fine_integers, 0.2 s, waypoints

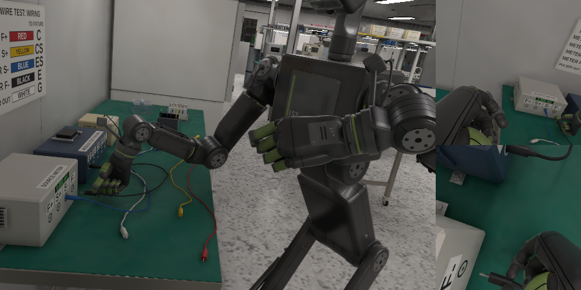R 574 -273 34, 70 33 -63, -34 -62 -71, 0, tips 17 36 106, 18 58 108, 6 45 62, -10 43 56, -22 41 51. L 420 204 334, -11 -81 -58, -98 19 -8, 14, tips 17 -27 107, 18 -67 108, 6 -44 74, -10 -40 66, -21 -39 60. Base. Camera 831 623 512, -56 -77 -31, -83 55 13
57431,-27321,3402,-22414,8211,-7999,44,1728,3607,10590,1834,5826,10785,637,4475,6247,-1032,4340,5571,-2243,4143,5059,41991,20431,33439,14390,-18267,8310,1380,1729,-2665,10670,1767,-6739,10760,618,-4350,7392,-989,-4034,6590,-2136,-3924,5986,0,0,0

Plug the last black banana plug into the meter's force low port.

57645,-27426,3225,-22346,8377,-7987,0,1836,4208,10290,1937,5228,10485,635,4477,6238,-1041,4357,5555,-2212,4144,5052,41977,20417,33431,14394,-18286,8304,1391,1731,-2656,10671,1766,-6753,10766,615,-4352,7403,-992,-4041,6596,-2111,-3923,5995,-1,1,-1
